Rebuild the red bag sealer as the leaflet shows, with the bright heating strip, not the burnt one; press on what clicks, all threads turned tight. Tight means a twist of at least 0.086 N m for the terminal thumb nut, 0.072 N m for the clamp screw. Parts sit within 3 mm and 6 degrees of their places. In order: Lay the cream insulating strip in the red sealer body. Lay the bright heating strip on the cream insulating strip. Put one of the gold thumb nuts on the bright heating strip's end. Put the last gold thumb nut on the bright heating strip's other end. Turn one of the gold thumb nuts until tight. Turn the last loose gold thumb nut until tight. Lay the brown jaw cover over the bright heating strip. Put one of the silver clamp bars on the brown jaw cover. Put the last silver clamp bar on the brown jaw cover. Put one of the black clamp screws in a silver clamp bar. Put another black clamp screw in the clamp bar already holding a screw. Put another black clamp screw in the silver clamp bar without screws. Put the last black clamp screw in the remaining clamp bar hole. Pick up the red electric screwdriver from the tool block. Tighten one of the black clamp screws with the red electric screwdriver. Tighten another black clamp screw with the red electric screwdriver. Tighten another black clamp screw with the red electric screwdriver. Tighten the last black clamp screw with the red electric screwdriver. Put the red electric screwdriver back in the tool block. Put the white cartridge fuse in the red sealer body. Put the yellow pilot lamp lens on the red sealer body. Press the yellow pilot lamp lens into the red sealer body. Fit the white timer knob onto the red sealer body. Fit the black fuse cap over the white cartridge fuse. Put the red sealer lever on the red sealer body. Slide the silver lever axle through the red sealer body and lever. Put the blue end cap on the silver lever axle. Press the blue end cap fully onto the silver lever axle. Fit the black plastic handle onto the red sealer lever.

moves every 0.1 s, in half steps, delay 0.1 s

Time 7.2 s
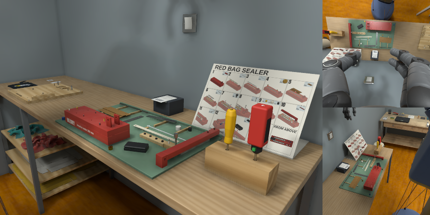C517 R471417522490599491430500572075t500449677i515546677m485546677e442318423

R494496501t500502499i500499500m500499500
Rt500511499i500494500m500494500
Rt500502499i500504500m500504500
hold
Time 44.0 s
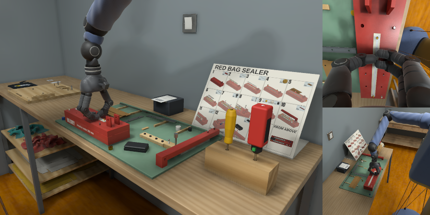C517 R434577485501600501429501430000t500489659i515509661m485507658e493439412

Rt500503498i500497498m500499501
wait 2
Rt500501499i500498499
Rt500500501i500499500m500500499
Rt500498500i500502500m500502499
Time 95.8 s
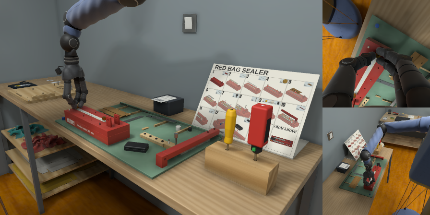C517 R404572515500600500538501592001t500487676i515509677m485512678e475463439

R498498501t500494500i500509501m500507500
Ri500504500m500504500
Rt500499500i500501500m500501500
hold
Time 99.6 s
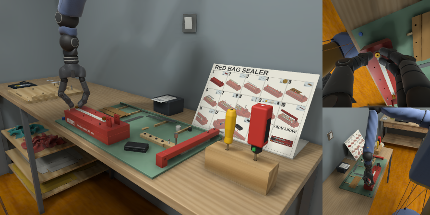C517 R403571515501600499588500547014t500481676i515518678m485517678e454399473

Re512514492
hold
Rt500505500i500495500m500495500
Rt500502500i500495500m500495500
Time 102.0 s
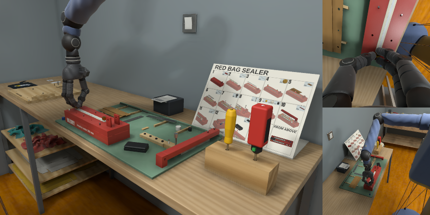C517 R405572516500600500429500429000t500488677i515508677m485510678e474437451

R497500497499598498500
R497500497499600498500e506542480
R497502497499598498500
R495500498499598498500e503536483
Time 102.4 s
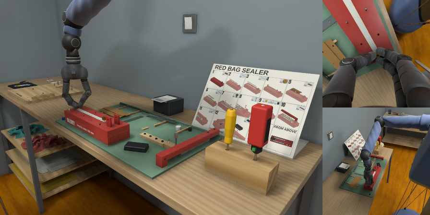C517 R405571516500600499400500496000t500488677i515508677m485509678e476446446

R495500498499598498500
R495500498501594497500
R495502498502594499500e500534485
R494500501500594500500
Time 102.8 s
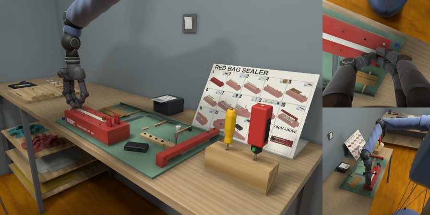C517 R405572515500600500422500563000t500488677i515508677m485509678e476453443

R494500501499596498500
R494502501499596498500
R494500501499594498500e499530487
R494500501500596500500
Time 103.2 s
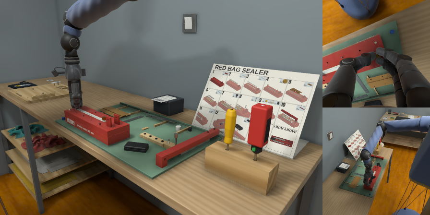C517 R404571515500600500484500599000t500488677i515508677m485509678e476460440

R495500502499594498500
R495500502499580498500i500499500e496520495
R495500502501544497500t500500499i500503501m500501500
Rt500495500i500507501m500506500
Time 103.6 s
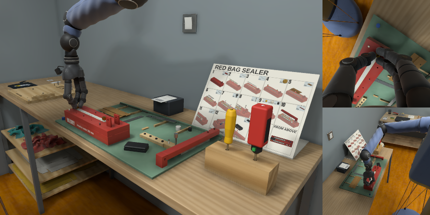C517 R404572515500600500538500593000t500488677i515508677m485509678e475464439

R496500502500500500500t500493500i500509501m500508500
Rt500493500i500510501m500508500
Rt500496500m500506501
R498498501t500499500i500502500m500502500
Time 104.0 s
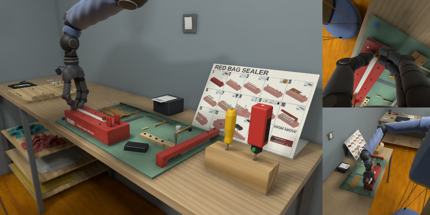C517 R404572515500600500538500592014t500481676i515518678m485518678e475464439

hold
hold
hold
R498496501500460500500
R501494502500420500500
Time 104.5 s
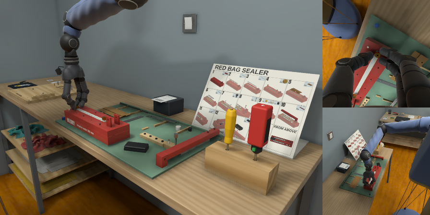C517 R404572515500600500527500596014t500481677i515518678m485518678e475463439

R501494502500406500500e507470506
R500498500500404500500
R500498500501406502500
R500498500501406502500e504468509
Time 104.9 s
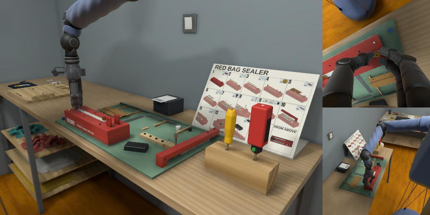C517 R405571515500600500457500590014t500481677i515518678m485518678e476457441

R499496503500406500500
R500498504500406500500
R499498503500404500500
R499498503500404500500e501466513
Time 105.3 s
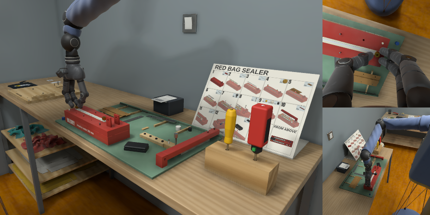C517 R405571515500600500408500540014t500481677i515518678m485518678e476450444

R499496503501404502500
R497498503499402503500
R497498503500402500500e494462520
R495498504500402500500
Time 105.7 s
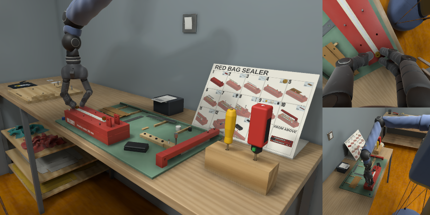C517 R405571516500600500406500467014t500481677i515518678m485518678e475442448

R497496503500402500500
R496498502501400502500e491462519
R494498501501400502500
R494498501501400502500
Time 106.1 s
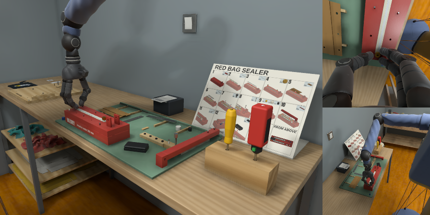C517 R404571516500600500453500412014t500481677i515518678m485518678e473433453

R495498502500402500500
R496496500500402500500e488458521
R494496501501400502500
R496498500501402502500e484456523
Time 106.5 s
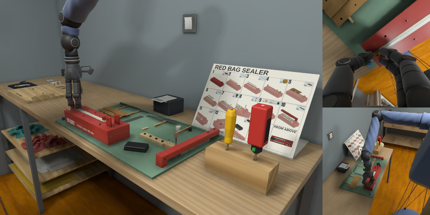C517 R404571517500600500526500404014t500481677i515518678m485518678e470424458

R495498498500402500500
R497496499500400500500
R496498500501398502500
R497498497501398502500e476456524
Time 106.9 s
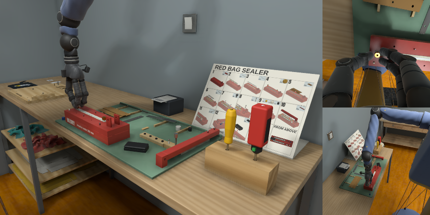C517 R403571516500600500586500448014t500481677i515518678m485518678e465415463

R498498496500398500500
R497496497500396500500
R497498497499396503500
R498498496499404503500
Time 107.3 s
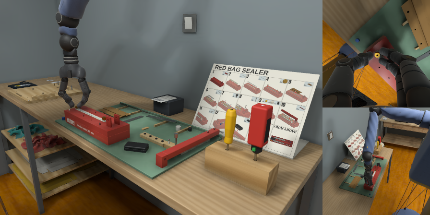C517 R403571516500600500597500523014t500481677i515518678m485518678e459404469

R499500498500440500500
R499502498t500504500i500497500m500497500e506510495
R498502501500498500500t500505500i500496500m500496500e515520489
Rt500505500i500496500
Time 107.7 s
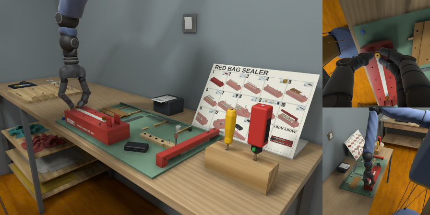C517 R403572515500600499588500548010t500484677i515516678m485516678e458404470

Rt500505500i500496500m500496500
R497498499500500500500t500500499i500496500m500496500
Rt500499499i500496500m500496500
Ri500496500m500496500
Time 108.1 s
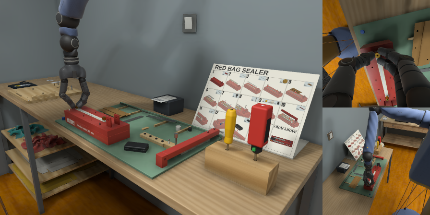C517 R403572515500600500588500548004t500485676i515511678m485511678e458404470

Ri500495500m500496500
Ri500499500m500499500
Rt500503499i500498499m500498499
R496498500500506500500
R496498500500544500500t500504499
R496500502499582498500t500502500
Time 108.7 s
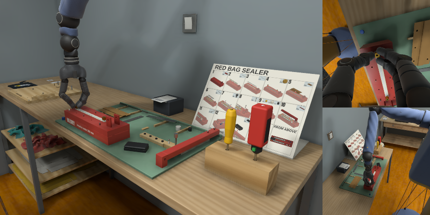C517 R403572515500600500590500543001t500486676i515509678m485510678e460405468

R497500503499600498500
R497498503499604498500t500502499m500498499
R499500503499606498500i500499499e529548472
R499500503501604497500t500502499
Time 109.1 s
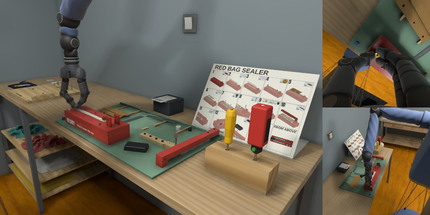C517 R403572516500600499595500470000t500487676i515508677m485509677e466416463

R499500503501602497500
R499500503499600498500e520548476
R501500502499600498500
R501500502499600498500
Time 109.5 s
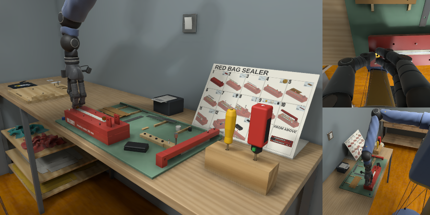C517 R404572516500600500548500412000t500487675i515508676m485509677e471426457

R499500503499598498500e514542478
R501500502499598498500
R500500500499598498500
R500500500499600498500e512540477
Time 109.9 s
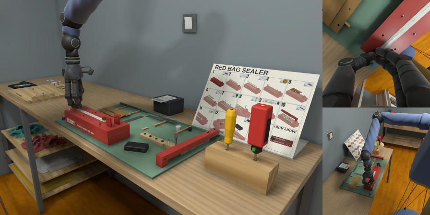C517 R404572516500600499475499403000t500487675i515508676m485510677e474435452

R500500500501600497500
R499500498501600497500
R497500499499598498500
R497500499499598498500e505536482
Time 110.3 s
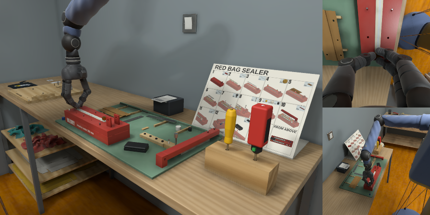C517 R405572516500600500415500447000t500488675i515508676m485510677e475444447

R497500499499598498500
R497500499500598500500
R497500499500598500500i500500501
R497500499499596498500e500536485
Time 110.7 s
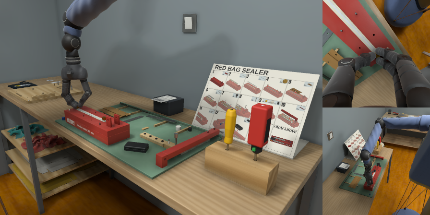C517 R405572515499600500402499518000t500488675i515507676m485510677e476452443

R496500500499596498500
R496500500499596498500e499530487
R496500500499596498500
R496500500499594498500
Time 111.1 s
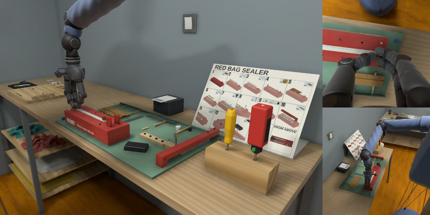C517 R405572515499600500438500579000t500488675i515506676m485509677e476458440

R496502502499594498500
R496500500499592498500e495524494
R494500501501590497500e499490507
R495500502501586497500t500501500e501482508
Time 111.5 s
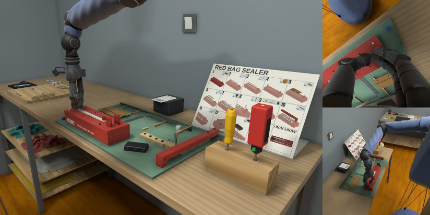C517 R404572515500600500512500599000t500488675i515504676m485509677e475462440

R496500502500560500500t500500501i500505501m500499500
R498500501500524500500t500497501i500509502m500504500
Rt500494501i500513503m500507501
Rt500493501i500513503m500508501
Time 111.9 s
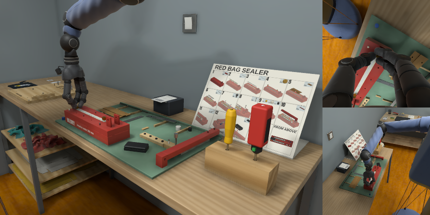C517 R404572515500600500538500592000t500486676i515505675m485510677e476461440

Ri500514504m500507501
Rt500498500i500509502m500503500
R496498502i500503500
Ri500499500
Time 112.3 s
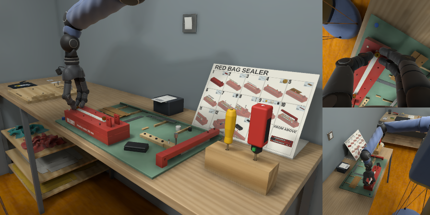C517 R404572515500600500538500593015t500481677i515519679m485518678e475461440

hold
hold
R501492502500500485500t500497500i500502500m500503500e488460541
R503488503502494471500e475428575
R502490505504462479500e485442549
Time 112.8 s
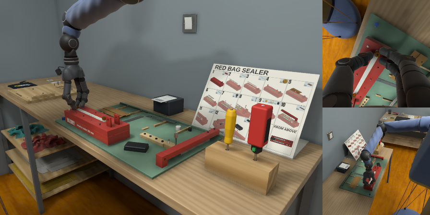C517 R405571515507600501537497593016t500480676i515518678m485519678e473454448

R500498504501430493500e508466503
R503500501500414500500
R500498500500412500500
R499498503500412500500e520476480
